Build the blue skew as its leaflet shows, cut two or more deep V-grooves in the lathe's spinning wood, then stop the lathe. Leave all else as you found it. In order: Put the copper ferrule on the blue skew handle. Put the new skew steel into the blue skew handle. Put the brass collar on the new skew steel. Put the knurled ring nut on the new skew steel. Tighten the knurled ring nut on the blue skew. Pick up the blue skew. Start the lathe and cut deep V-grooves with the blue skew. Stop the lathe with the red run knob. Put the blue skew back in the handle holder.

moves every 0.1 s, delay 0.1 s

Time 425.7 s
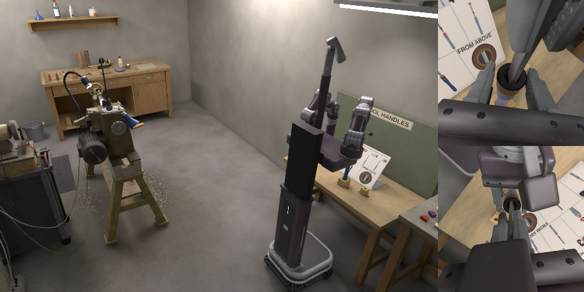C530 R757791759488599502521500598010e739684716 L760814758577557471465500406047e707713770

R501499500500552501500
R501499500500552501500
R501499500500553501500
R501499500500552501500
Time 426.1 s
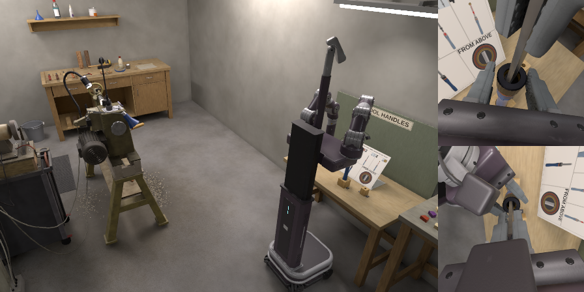C530 R758791759494599510583500555010e738681714 L760814758577557471465500406047e707713769

R501499499500552501500
R501499499500552501500
R501499499501553501500
R501499498501553501500
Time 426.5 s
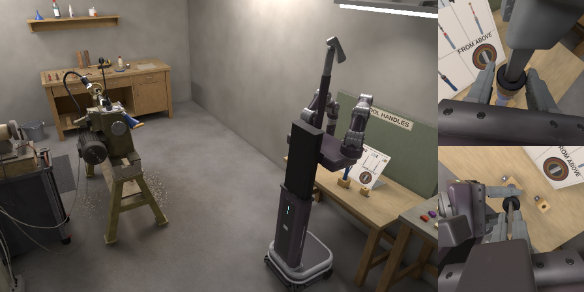C530 R758791759502599512598500482010e736680715 L760814758577557471465500406047e707713769

R501499498501552501500
R501499498500553501500
R501499498500553500500
R500499497501553500500
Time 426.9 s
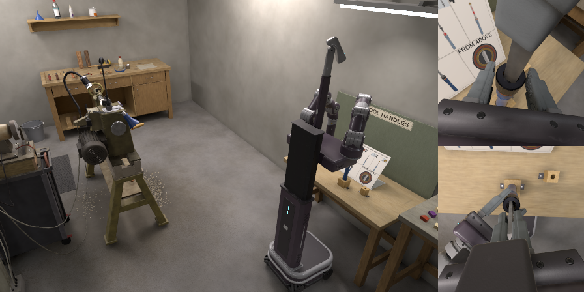C530 R759791759509599506558500418010e734680716 L760814758577557471465500406047e707713769

R499499497501552500500
R499499497501552500500
R499499497501553500500
R499499497501553500500
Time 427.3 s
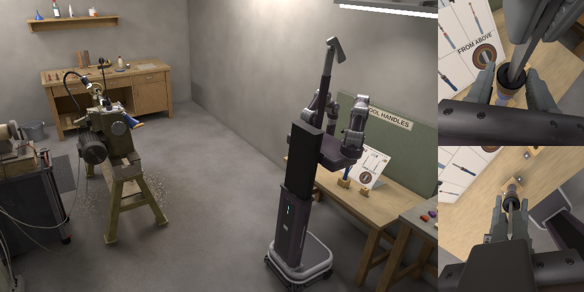C530 R759791758512599497485499401010e733682718 L760814759577557471465500406047e707713769

R499499497501552500500
R499499497501552500500
R498500497501553500500
R498499498501551500500
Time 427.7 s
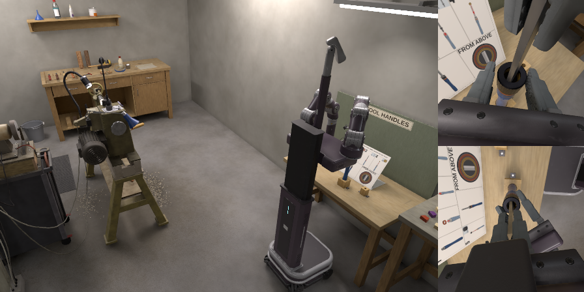C530 R759791757507599490419499441010e734684719 L760814759577557471465500406047e707713769

R498499499500548500500
R498499499500538500500 L500499499500500500460
R499499498500507499500 L500499499500500500460
R500499498500476499500 L499499499500500500462
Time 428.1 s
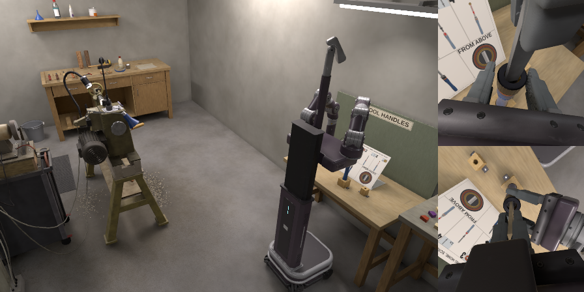C530 R758791757499599488400499504010e736686719 L760814759577557471465500406038e707713769

R501499499500458499500
R501499499500450499500
R501499500500447499500
R501499500499447500500
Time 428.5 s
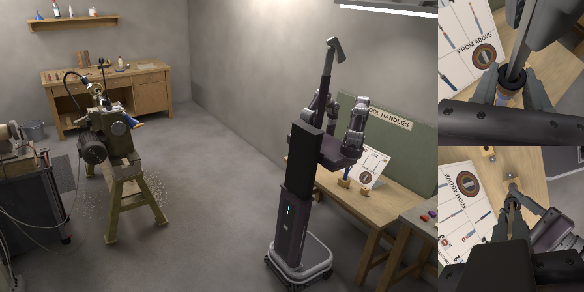C530 R759791757506599490411500454010e734685719 L760814758577557471465500406038e706713770

R501499500499447500500 L500500499
R501499500500447499500
R500499500499447499500
R500499500499447499500
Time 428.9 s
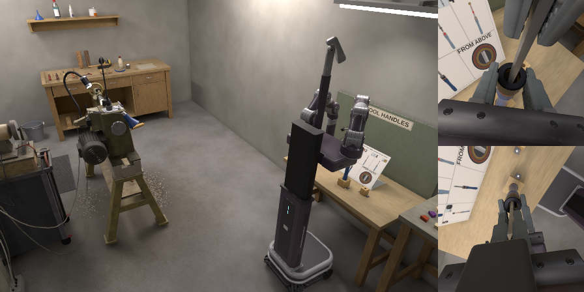C530 R759791758511599497469501405010e733682718 L760815758577557471465500406038e707713770

R500499500499447499500
R499499500499447499500
R499499500499447499500
R499499500499447499500
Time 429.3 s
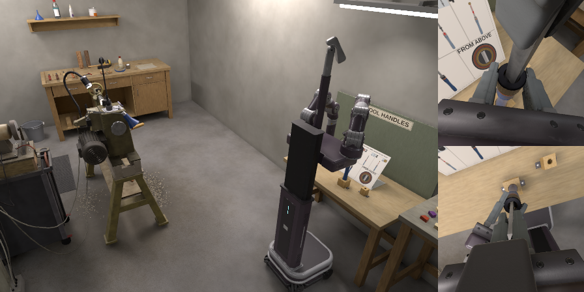C530 R759791759510599506544501410010e734680716 L760815758577557471465500406038e707713770

R498499500500447499500
R498499500500447499500 L500500499
R498499499500446499500
R498499499500447498500
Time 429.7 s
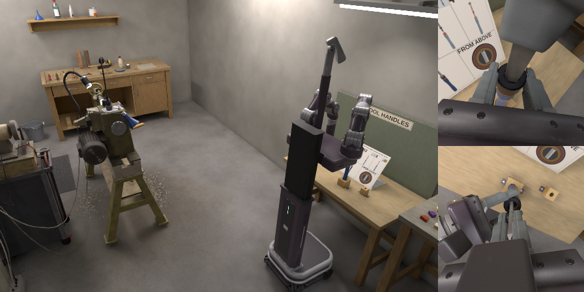C530 R758791759503599512594501467010e736680715 L760815758577557471465500406038e707713770

R498499498500452498500
R498499499500458499500
R499499499500475499500
R500499499500490499500
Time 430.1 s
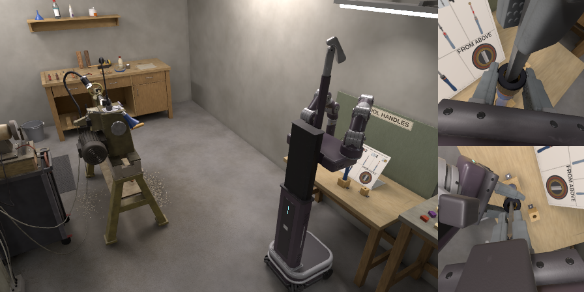C530 R758791759495599511594501535010e738681714 L760815758577557471465500406038e707713770

hold
hold
R499499498500487499500
R499499498500472499500
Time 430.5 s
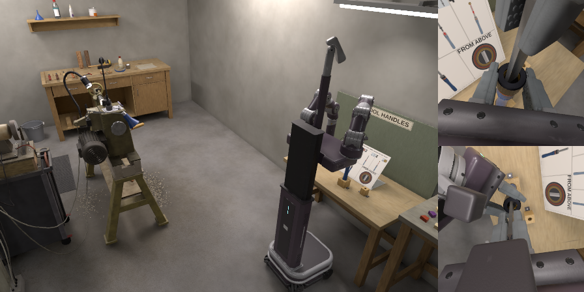C530 R758791759494599511590501543010e738681714 L760815758577557471465500406038e707713770

R499499498500463499500
R499499497500461499500
R498499497500462499500
R498499497500467499500
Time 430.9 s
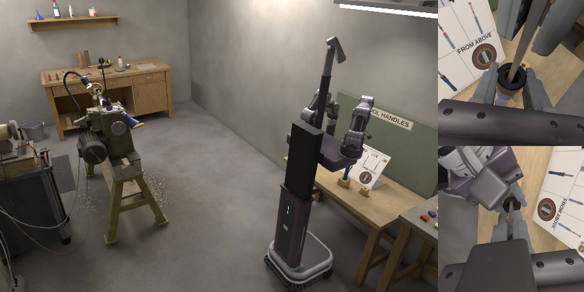C530 R757791759490599507559501580010e739683715 L760815758577557471465500406038e707713770

R499499498501480499500
hold
L500500499
hold
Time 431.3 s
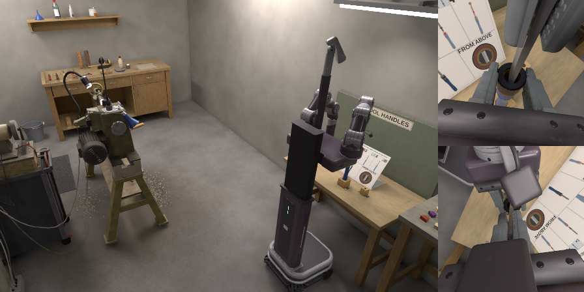C530 R757791759488599504532500595010e739684715 L760815758577557472465500406038e707713769

R499499499500497499500
R499499499500486499500
R500499498501473499500
R500499497501464499500
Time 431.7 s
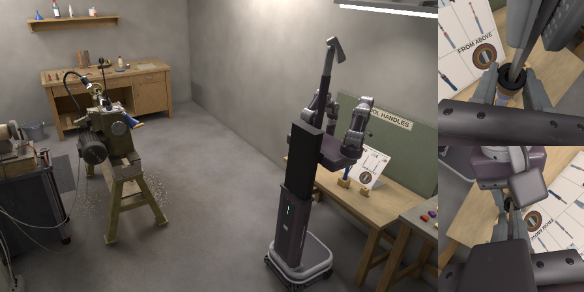C530 R757791758488599502520501598010e739684716 L760815758577557472465500406038e706713769

R500499497501459499500
R500499498501461499500
R500499498501466499500
R499499499501479499500
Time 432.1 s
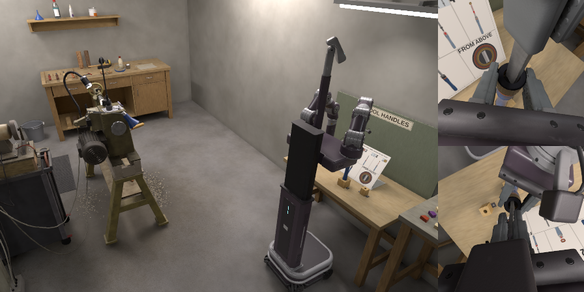C530 R757791758488599495466501594010e739686717 L760815758577557472466500406038e707713769

R499499499502491500500
hold
hold
R499499500502515500500 L500499500500502500510
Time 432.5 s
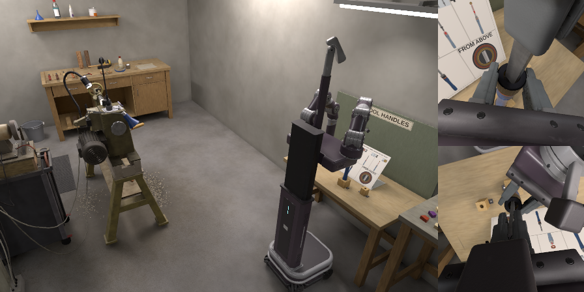C530 R757791757489599493455501589010e739686718 L760815758577557472466500406038e707713769

R499499501502531500500 L500499500500502500509
R499499501501543500500
R499499501501548500500
R500499500501551500500
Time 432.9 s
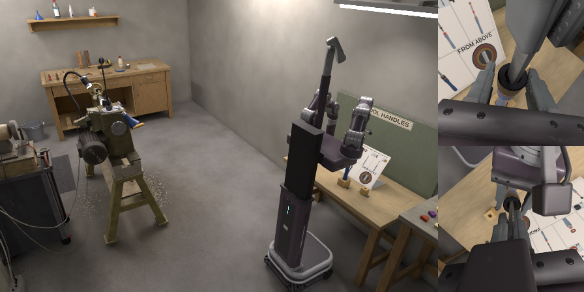C530 R757791758488599500501500600010e739685716 L760815759577557471465500406047e707713770

R500499500500551501500
R501499501500550501500
R501499501500550501500
R501499500500550501500
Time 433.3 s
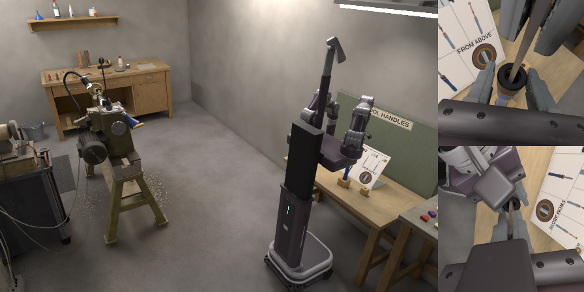C530 R757791759491599508568500573010e739682715 L760815759577557471465500407047e707713770

R500499500500551500500
R501499500500550500500
R501499499501550501500
R501499499501545501500
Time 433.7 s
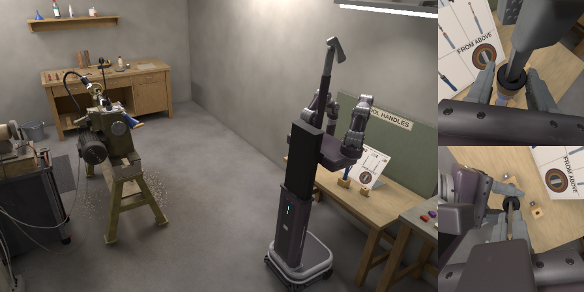C530 R758791759499599511600500507010e737680714 L760815759577557471465500407047e707713770

R501499499501537501500 L500499499500500500460
R500499499501510500500 L500499499500500500460
R498499499501483500500 L500500499500499500461
R498499499500469500500
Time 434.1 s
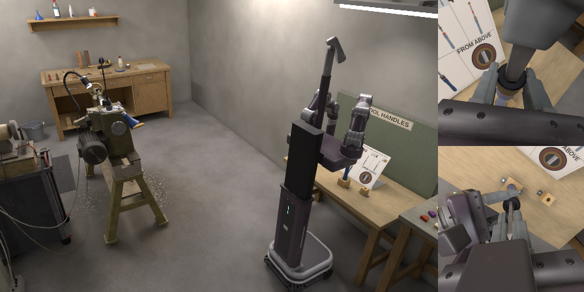C530 R758792759502599512597501474010e736680715 L760815759577557471465500406039e707713770

R499499498499467498500 L500500499
R500499498500477498500
hold
hold
